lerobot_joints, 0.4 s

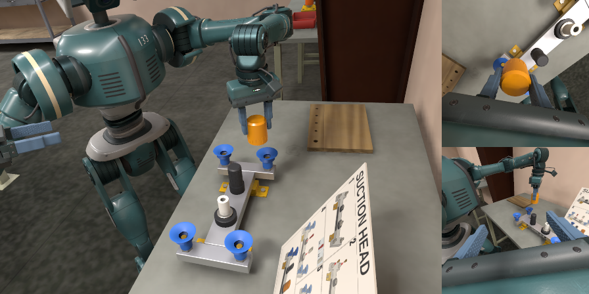R joints 2 51 37 120 -42 90 -52, 303 -274 1187, 11 98 -18, 98 -7 20, 110. L joints 96 31 -82 93 -84 101 36, 475 124 1069, -1 1 -100, -45 -89 0, 48. Torso joints 417. Base. Camera 984 -350 1500, -67 48 -57, 64 75 -13
{"right_j1.pos": 2.2, "right_j2.pos": 50.7, "right_j3.pos": 37.1, "right_j4.pos": 119.8, "right_j5.pos": -42.0, "right_j6.pos": 90.5, "right_j7.pos": -52.3, "right_grip.pos": 100, "left_j1.pos": 95.5, "left_j2.pos": 31.5, "left_j3.pos": -82.2, "left_j4.pos": 93.2, "left_j5.pos": -84.4, "left_j6.pos": 101.1, "left_j7.pos": 35.7, "left_grip.pos": 43, "t1.pos": 417.3, "forward.pos": 0.0, "left.pos": 0.0, "turn_left.pos": 0.0}

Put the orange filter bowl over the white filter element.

{"right_j1.pos": 2.2, "right_j2.pos": 50.7, "right_j3.pos": 37.1, "right_j4.pos": 119.9, "right_j5.pos": -42.0, "right_j6.pos": 90.5, "right_j7.pos": -52.3, "right_grip.pos": 100, "left_j1.pos": 92.9, "left_j2.pos": 15.2, "left_j3.pos": -84.5, "left_j4.pos": 81.6, "left_j5.pos": -88.5, "left_j6.pos": 96.9, "left_j7.pos": 32.7, "left_grip.pos": 36, "t1.pos": 417.5, "forward.pos": 0.0, "left.pos": -0.2, "turn_left.pos": 0.0}
